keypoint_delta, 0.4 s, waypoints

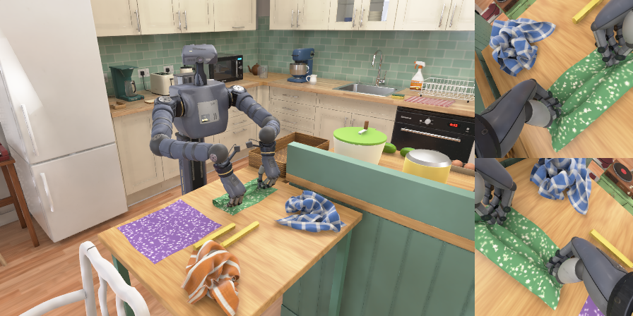R -27 654 1094, -21 91 35, 78 38 -50, 0, tips 14 42 123, 22 49 125, 4 52 125, -13 49 122, -28 52 110. L 92 655 1215, -35 91 22, -50 -38 78, 0, tips 16 -40 123, 23 -52 126, 5 -49 125, -13 -50 122, -29 -52 110. Base. Camera 679, -1 40 92, 100 2 0

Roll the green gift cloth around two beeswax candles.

R500500500477489515524511485t501481501i499520500m500516500r500518500l501520500 L500500500485489523515512476t499516501i498481500m500480500r500480500l501483500
